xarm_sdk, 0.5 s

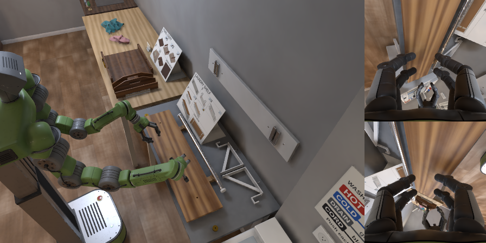R 602 -337 986, 40 50 -77, -89 4 -44, 38, tips 18 -27 147, 18 27 147, -18 27 147, -18 -27 147. L 573 -102 990, 45 -44 -78, 87 3 49, 38, tips 18 27 147, 18 -27 146, -18 -27 146, -18 27 146. Base. Camera 215 -989 2144, 36 58 -74, 85 -52 0
right.set_servo_cartesian([602.3, -337.2, 986.5, -149.9, 27.7, -77.7])
right.set_gripper_position(256)
right.move_thumb(18.4, -27.1, 146.8)
right.move_index(18.4, 26.9, 146.8)
right.move_middle(-18.4, 26.9, 146.8)
right.move_ring(-18.4, -26.9, 146.8)
left.set_servo_cartesian([573.1, -102.0, 989.6, 148.0, 23.5, 78.3])
left.set_gripper_position(256)
left.move_thumb(18.4, 26.9, 146.9)
left.move_index(18.4, -27.1, 146.3)
left.move_middle(-18.4, -27.1, 146.2)
left.move_ring(-18.4, 26.8, 146.2)
base.move(0.0, 0.0, 0.0)

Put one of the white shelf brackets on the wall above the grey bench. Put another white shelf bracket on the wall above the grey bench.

right.set_servo_cartesian([602.4, -338.4, 985.8, -149.9, 27.8, -77.7])
right.set_gripper_position(257)
right.move_index(18.4, 27.2, 147.2)
right.move_middle(-18.4, 27.2, 147.1)
right.move_ring(-18.4, -27.2, 147.1)
left.set_servo_cartesian([573.1, -103.1, 989.1, 148.0, 23.4, 78.3])
left.set_gripper_position(254)
left.move_index(18.4, -27.3, 146.3)
left.move_middle(-18.4, -27.3, 146.3)
left.move_ring(-18.4, 27.0, 146.3)
base.move(103.1, -34.2, -2.3)
